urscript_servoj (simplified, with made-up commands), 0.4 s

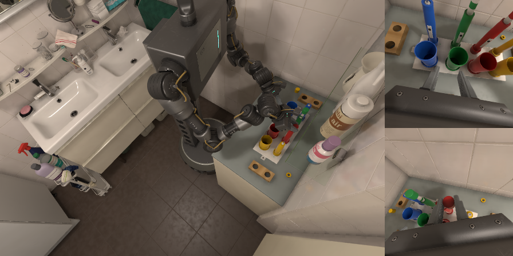R joints 24 3 -35 115 8 -91 14, 574 -58 241, 68 19 -71, 27 -96 0, 25. L joints 5 15 -33 121 -10 -80 33, 469 114 109, 59 -17 -79, -27 -96 0, 44. Torso joints 883. Base. Camera 470 -590 1093, -34 34 -88, 87 47 -16
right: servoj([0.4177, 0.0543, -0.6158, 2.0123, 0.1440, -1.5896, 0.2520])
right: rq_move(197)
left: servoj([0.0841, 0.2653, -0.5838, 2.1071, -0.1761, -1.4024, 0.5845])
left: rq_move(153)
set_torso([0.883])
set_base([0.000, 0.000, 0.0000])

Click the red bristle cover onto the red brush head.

right: servoj([0.3992, -0.0760, -0.5304, 1.9814, 0.1111, -1.5932, 0.0822])
right: rq_move(221)
left: servoj([0.0951, 0.2770, -0.6004, 2.1037, -0.1687, -1.4020, 0.5970])
